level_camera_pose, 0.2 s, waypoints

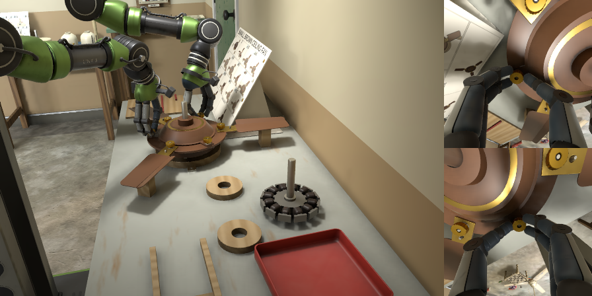R -217 440 1008, -2 100 -6, -33 -6 -94, 17, tips 0 -17 145, 12 16 146, -12 17 147. L -85 438 1113, 4 100 4, -69 6 -72, 17, tips 0 18 144, 12 -17 146, -12 -16 146. Base. Camera 526, -2 45 89, 100 4 0
R446610502498600494467494406017t500500500i500500500m500500500 L479610528504600504431506428017t500500500i500500500m500500500 B500500500

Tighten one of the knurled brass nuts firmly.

R445609502501600494518494402021t500498500i500502500m500503500 L479608528501600506476506403019t500501500i500499500
